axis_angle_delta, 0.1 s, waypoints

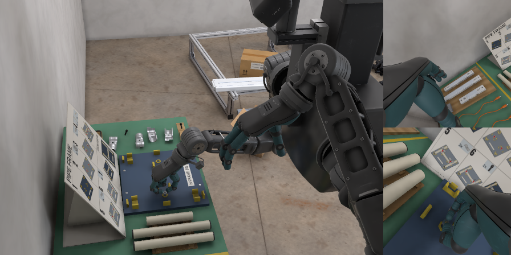R 422 -204 784, 1 0 -100, 100 10 1, 1, tips 17 34 106, 18 57 108, 6 44 66, -10 41 59. L 293 246 1296, 0 0 -100, -100 0 0, 96, tips 15 12 123, 21 -106 124, 4 -106 125, -13 -107 122. Base. Camera 549 905 1848, -16 -80 -58, -98 18 2

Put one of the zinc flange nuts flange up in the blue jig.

right position: 0.1 -0.2 -0.4; rotation: -0.25 -0.06 0.97 3.6; gripper: 0.1; thumb: 0.0 0.2 -0.1; index: 0.0 -0.2 -0.1; middle: 0.0 0.0 0.0; ring: 0.0 0.0 0.0
left position: 0.0 0.0 0.0; rotation: 0.60 0.73 0.33 0.2
base: 0.0 0.0 0.0
